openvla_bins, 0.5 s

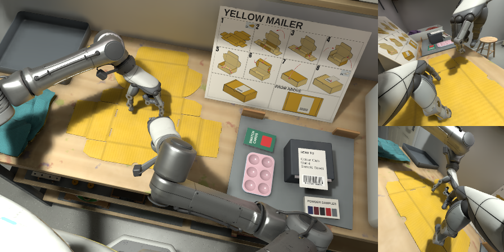R -86 48 946, -7 35 93, -26 -91 33, 27, tips 15 21 122, 17 81 123, 7 47 80, -11 43 71. L -134 -47 1053, -8 74 67, -99 -15 6, 54, tips 11 -3 134, 16 -99 136, 7 -47 80, -11 -44 71. Base. Camera 969, 2 -44 -90

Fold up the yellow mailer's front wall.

69 153 154 133 151 191 66 128 128 128 128 128 128 128 128 128 128 128 128 128 129 131 128 128 128 133 128 128 128 128 128 128 128 128 128 128 128 128 128 128 128
